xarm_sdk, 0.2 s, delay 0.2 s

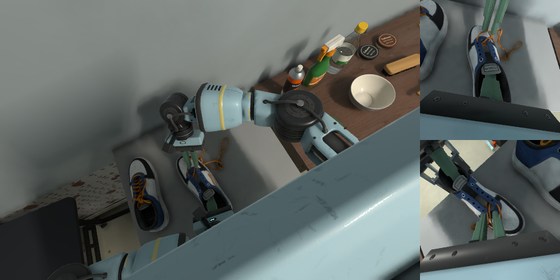R 505 -19 99, -51 27 -82, 60 79 -11, 13. L 374 1 94, 65 -23 -73, -32 -95 2, 0. Base. Camera 307 -37 744, 33 -11 -94, -59 -80 -11
right.set_servo_cartesian([504.5, -18.9, 98.6, -172.1, -34.3, 138.2])
right.set_gripper_position(101)
left.set_servo_cartesian([373.6, 0.8, 94.5, 178.6, -43.4, -17.5])
left.set_gripper_position(0)
base.move(0.0, 0.0, 0.0)

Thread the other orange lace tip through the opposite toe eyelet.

right.set_servo_cartesian([495.4, -16.0, 102.2, -166.5, -38.8, 118.2])
left.set_servo_cartesian([373.8, 0.9, 94.5, 178.6, -43.4, -17.5])
base.move(0.0, 0.1, 0.0)
